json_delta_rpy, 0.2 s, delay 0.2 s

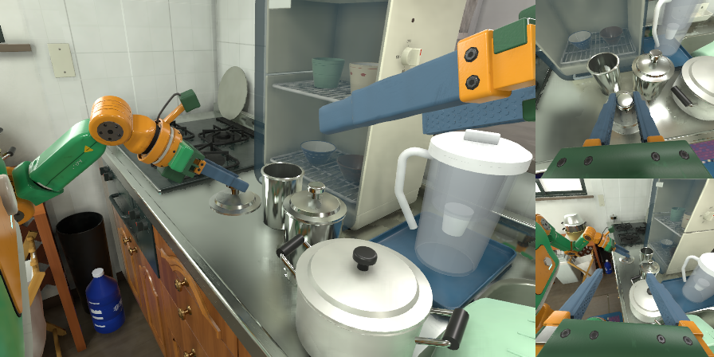R 356 -134 1210, 17 90 -40, 97 -23 -10, 80. L 436 203 1010, 81 -9 -58, -10 -100 1, 30. Camera 159 -257 1265, 55 72 -42, 80 -59 2

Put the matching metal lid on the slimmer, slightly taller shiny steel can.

{"right": {"position": {"x": 0.2, "y": 0.3, "z": 0.0}}, "left": {"position": {"x": 28.1, "y": 16.0, "z": 11.5}, "rotation": {"roll": 0.3, "pitch": 0.1, "yaw": 3.2}, "grip": 0.00}}
